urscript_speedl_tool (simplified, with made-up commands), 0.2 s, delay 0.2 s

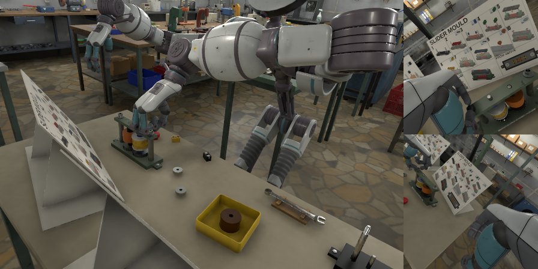R -396 312 1144, 0 100 0, -37 0 -93, 44, tips 21 26 153, 30 90 155, 6 90 154. L -128 401 744, 0 100 2, 68 -1 74, 5, tips 25 -40 133, 27 -77 135, 8 -55 92. Base. Camera 514, 3 47 88, 100 -7 0

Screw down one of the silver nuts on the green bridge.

right: speedl(in_tool([0.000, 0.000, 0.000, 0.00, 0.00, 0.00]), a=5)
right: rq_move(160)
right: set_thumb([0.000, 0.000, 0.000])
right: set_index([0.000, 0.000, 0.000])
right: set_middle([0.000, 0.000, 0.000])
left: speedl(in_tool([0.001, 0.007, -0.002, -0.02, 0.02, -2.04]), a=5)
left: rq_move(244)
left: set_thumb([0.000, 0.000, 0.000])
left: set_index([0.000, 0.000, 0.000])
left: set_middle([0.000, 0.000, 0.000])
set_base([0.000, 0.000, 0.00])
